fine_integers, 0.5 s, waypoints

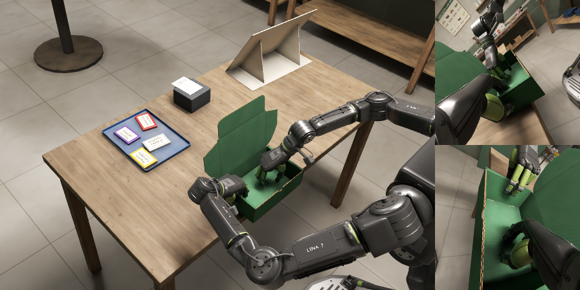R 478 71 819, -4 -7 -100, 51 86 -8, 30, tips 15 25 125, 24 70 125, 6 70 125, -10 40 67, -21 39 60. L 484 244 849, 2 -27 -96, -1 96 -27, 13, tips 16 -38 122, 24 -65 125, 6 -66 125, -10 -43 56, -22 -42 52. Base. Camera -57 936 1921, 50 -53 -69, -70 -71 5
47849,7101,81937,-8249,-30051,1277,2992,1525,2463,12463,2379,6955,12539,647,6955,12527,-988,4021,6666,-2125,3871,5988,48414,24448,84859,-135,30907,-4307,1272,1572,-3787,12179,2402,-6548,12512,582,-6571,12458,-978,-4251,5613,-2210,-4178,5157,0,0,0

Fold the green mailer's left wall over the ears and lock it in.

47816,6807,81416,-8270,-30034,1518,2984,1538,2449,12466,2391,6958,12543,649,6968,12533,-997,4004,6692,-2139,3870,5952,48426,24309,84848,-149,31180,-1065,10,1982,-6619,10743,2094,-4874,11884,575,-5009,11757,-1078,-4351,5613,-2210,-4178,5057,2,3,4
